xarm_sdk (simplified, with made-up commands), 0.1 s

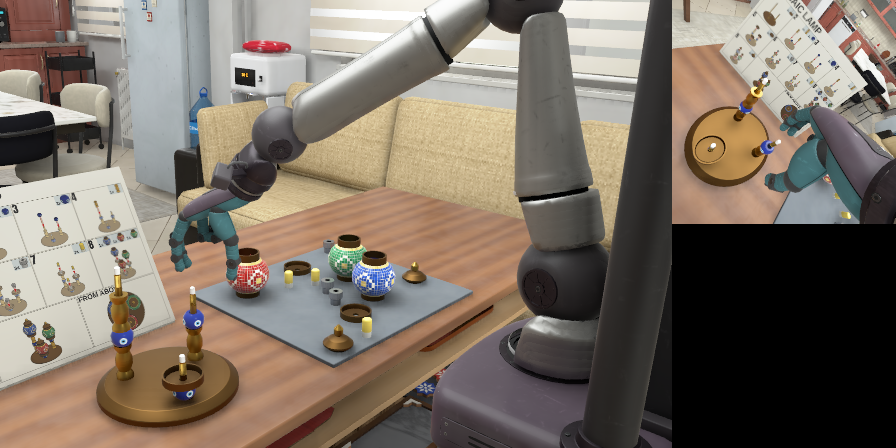R 527 181 187, 1 0 -100, 96 29 1, 69, tips 15 5 124, 24 89 126, 6 89 126, -10 41 66, -22 40 59. Base. Camera -220 772 566, 61 -73 -31, -76 -65 2
arm.set_servo_cartesian([527.2, 180.9, 187.0, 179.3, 0.2, 106.7])
arm.set_gripper_position(610)
arm.move_thumb(14.9, 4.7, 124.4)
arm.move_index(23.8, 88.6, 125.7)
arm.move_middle(6.2, 88.7, 125.6)
arm.move_ring(-9.8, 40.6, 66.1)
arm.move_little(-21.7, 39.6, 59.0)
base.move(0.0, 0.0, 0.0)

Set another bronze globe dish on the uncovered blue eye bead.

arm.set_servo_cartesian([556.1, 119.0, 175.1, 179.4, 0.3, 104.2])
arm.move_index(23.8, 88.7, 125.7)
arm.move_middle(6.1, 88.9, 125.6)
arm.move_ring(-9.8, 40.6, 66.2)
arm.move_little(-20.7, 38.6, 60.0)
base.move(0.0, 0.2, 0.0)
